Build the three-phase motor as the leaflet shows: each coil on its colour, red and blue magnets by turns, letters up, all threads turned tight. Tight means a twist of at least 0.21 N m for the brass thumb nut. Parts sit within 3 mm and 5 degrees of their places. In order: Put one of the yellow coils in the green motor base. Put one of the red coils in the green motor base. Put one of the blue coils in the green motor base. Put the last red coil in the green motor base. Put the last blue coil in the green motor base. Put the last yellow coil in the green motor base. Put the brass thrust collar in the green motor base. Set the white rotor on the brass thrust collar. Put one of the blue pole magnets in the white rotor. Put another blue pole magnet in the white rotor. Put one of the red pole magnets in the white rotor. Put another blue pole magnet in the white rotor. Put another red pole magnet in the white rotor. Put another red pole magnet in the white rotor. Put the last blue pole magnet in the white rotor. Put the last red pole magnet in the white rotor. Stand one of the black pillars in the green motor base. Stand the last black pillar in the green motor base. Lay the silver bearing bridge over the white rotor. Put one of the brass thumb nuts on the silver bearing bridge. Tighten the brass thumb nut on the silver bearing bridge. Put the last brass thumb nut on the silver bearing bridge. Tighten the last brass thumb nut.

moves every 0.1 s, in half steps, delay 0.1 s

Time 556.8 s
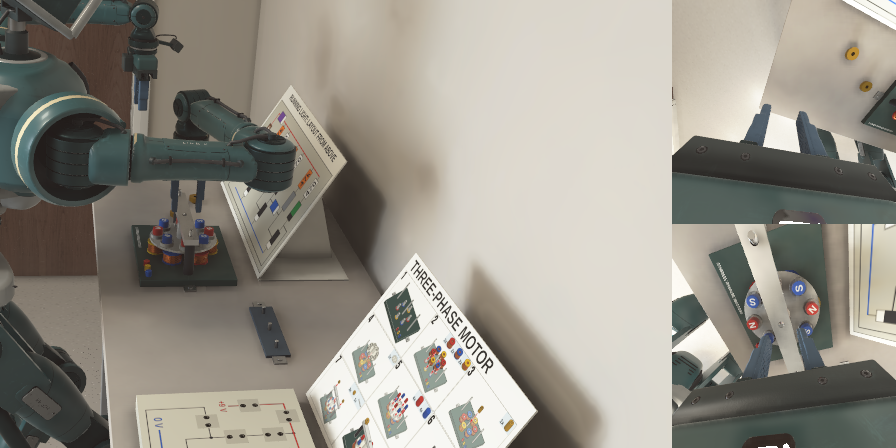C524 R447691685500600502599500517036e487638622 L401676787500600500540500408036e327628769

R484496579500526500500 L462510557
R482502595500532500508 L474516538
R479506602500534500500e456494591 L486520519
R479508604500534500500 L494522505e496500499
R479506604502536499500 L500516500e498496499
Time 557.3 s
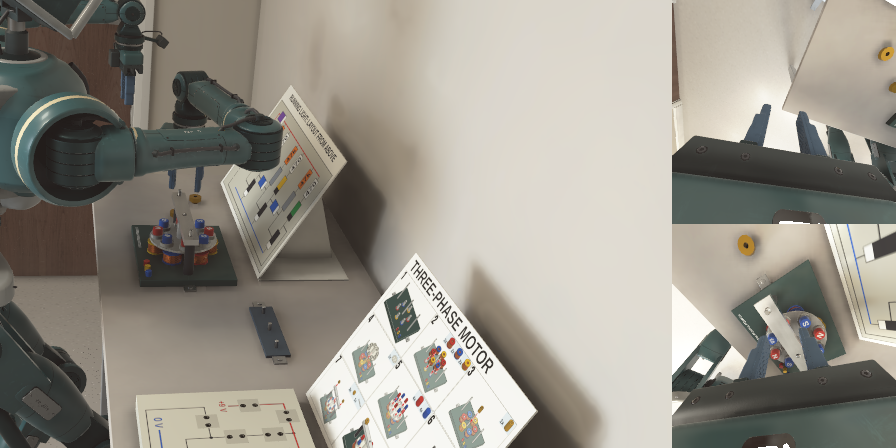C524 R442691708499600500599501490044e477637644 L393680798500600500539500408036e324631768

R479508602502536499500 Le498496499
R481516597502532501500
R482524587502530501500
R488546561501530498500
R493566538501528498500
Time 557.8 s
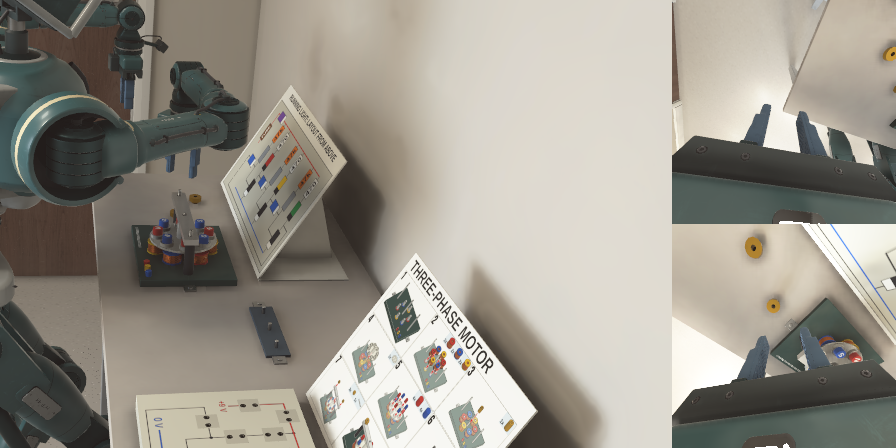C524 R437695733499600500592501460044e460640662 L393681798500600500540500408036e324630768

R497572518502526499500
R500566506502522501500
R500548500502514501500
R501530498500508500500
R500514500
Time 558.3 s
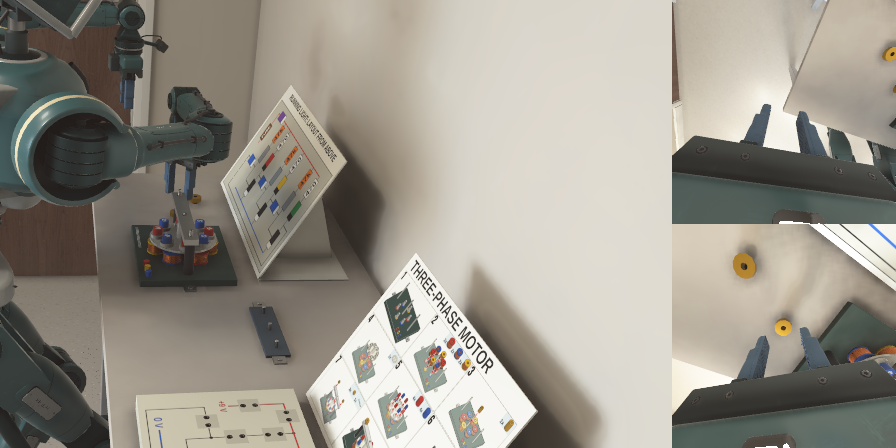C524 R436711736499600500582501443044e457648664 L393681798500600500540500408036e324630768

hold
hold
hold
R500510500
R498524499
R496536499
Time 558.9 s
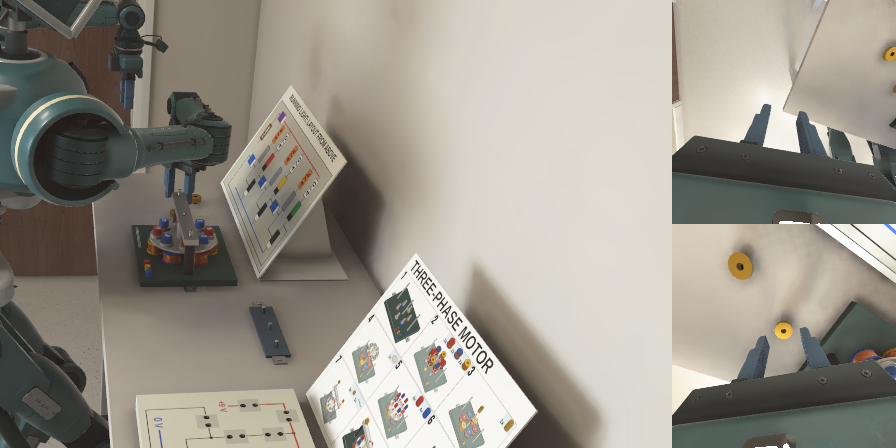C524 R436713736499600500582501442044e456650664 L393681798500600500540500408036e324630768

R498540499
R498534499
R500524500
R500512500
hold
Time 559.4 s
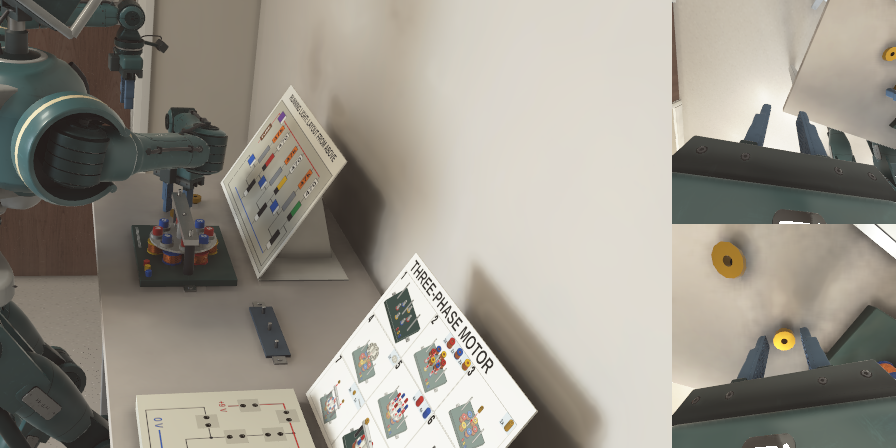C524 R436722736499600500582501443044e455654664 L393681798500600500540500408036e324630768

hold
R500500500500500500460
R500500500500500500460
R500500500500500500460
R500500500500500500467
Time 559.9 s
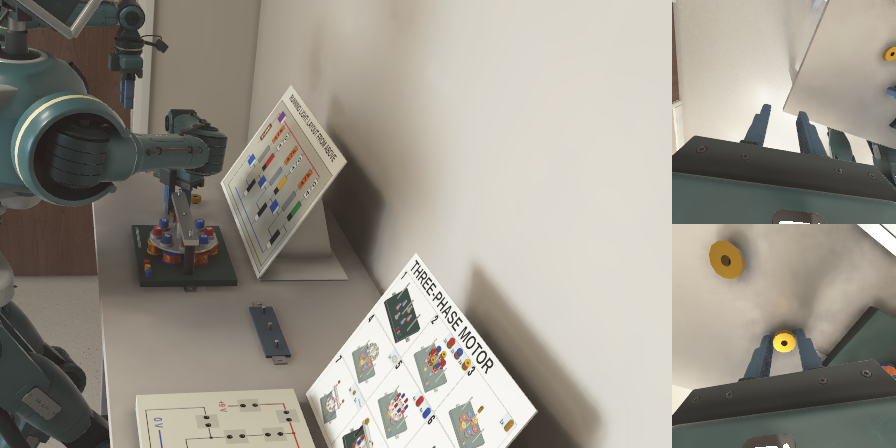C524 R436722736499600500582501443027e455654664 L393681798500600500540500408036e324630768

hold
hold
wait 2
R500486500
R500470500500502500500e509474497
R502442501500506500500e511462499
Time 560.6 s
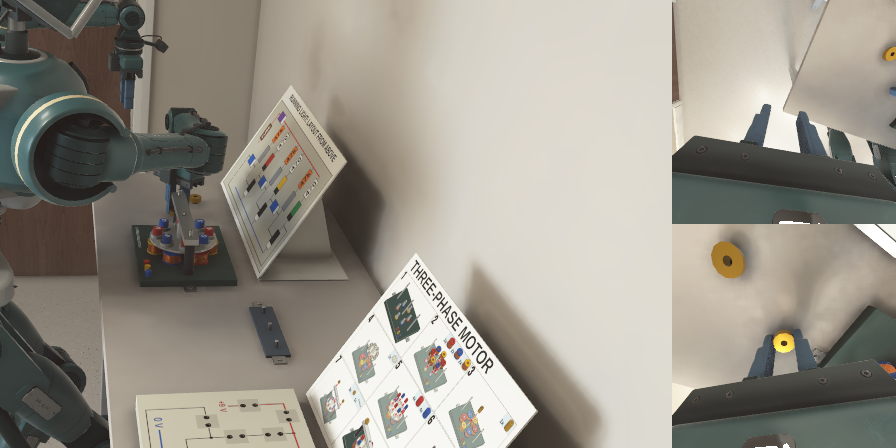C524 R436719736499600500582501442026e456652664 L393681798500600500540500408036e324630768

R502420499500508500500e513458498
R502404494500510500500e516452496
R502400486500510500500e522446488
R509410465500510500500 Le500500500
R514428441498510499500
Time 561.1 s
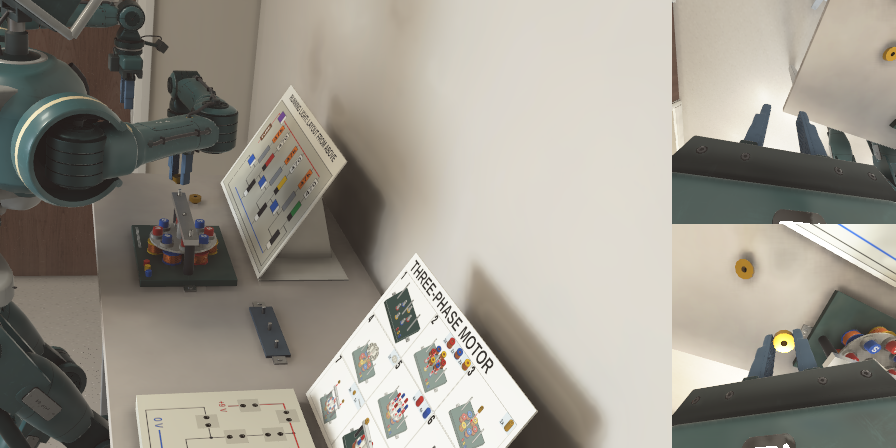C524 R436695732500600501576501435026e462639661 L393681798500600500540500408036e324631768

R519456418498510499500
R523478403500510500500
R523492396499510502500
R524496394498510501500
R524498394498512501500
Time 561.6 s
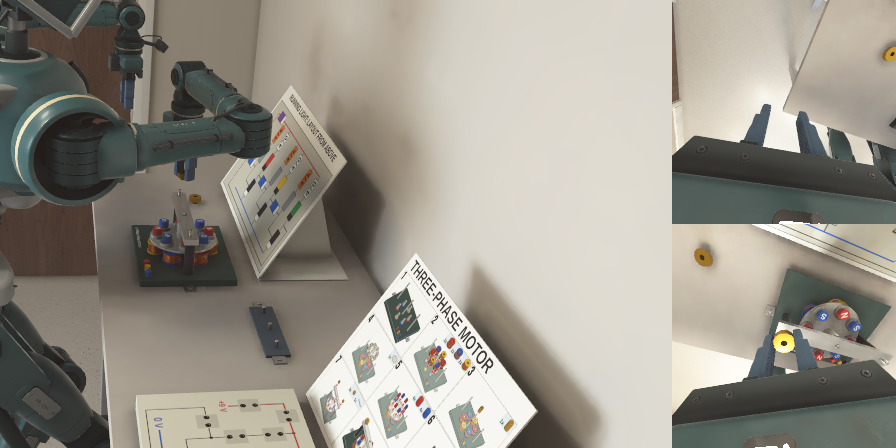C524 R443688708500600501570501429026e479636641 L393681798500600500540500408036e324630768

R524498394498512501500
R522498394498510501500
R522498394498510501500
R523498396498510501500
R522498400498510501500e515494402
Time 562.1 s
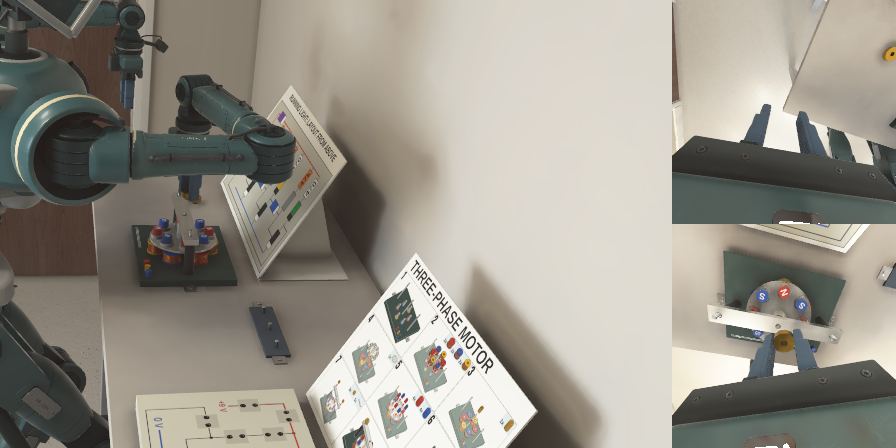C524 R449687680500600501563501422026e489637616 L393681798500600500540500408036e324630768

R518498413498508499500 Le500500500
R515500431498508499500
R510512455499506502500
R506526475499504502500
R503528490
